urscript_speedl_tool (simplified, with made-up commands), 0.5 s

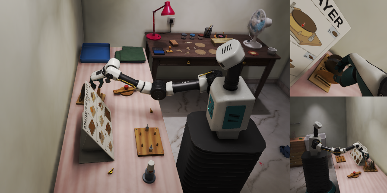R -242 927 1292, -3 97 26, -100 -4 3, 13, tips 15 32 125, 24 61 126, 6 61 126, -10 40 66, -22 39 60. Base. Camera 1079, 5 61 79, 100 -8 0

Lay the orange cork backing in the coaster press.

speedl(in_tool([-0.002, -0.005, 0.048, 0.00, 0.00, 0.00]), a=5)
rq_move(248)
set_thumb([0.000, 0.012, 0.000])
set_index([0.000, -0.013, 0.000])
set_middle([0.000, -0.012, 0.000])
set_ring([0.000, 0.000, 0.000])
set_little([0.000, 0.000, 0.000])
set_base([0.000, 0.000, 0.000])
